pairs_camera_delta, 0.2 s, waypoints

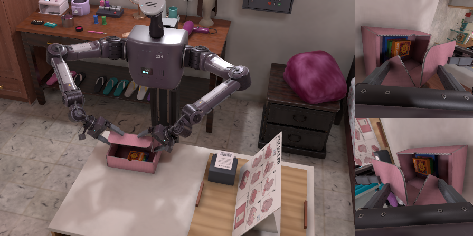R -289 94 1942, 78 52 35, -60 44 67, 102. L -134 113 1919, -75 32 58, -63 -60 -48, 102. Base. Camera 1450, 1 -78 -63

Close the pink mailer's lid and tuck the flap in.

R: position x=-3 y=+1 z=-1 rotation rx=+1.1 ry=-2.1 rz=+1.9 grip=-1 | L: position x=+8 y=-7 z=-9 rotation rx=-0.1 ry=+0.0 rz=+0.0 grip=-1 | base forward=+0 left=+0 turn_left=+0.0
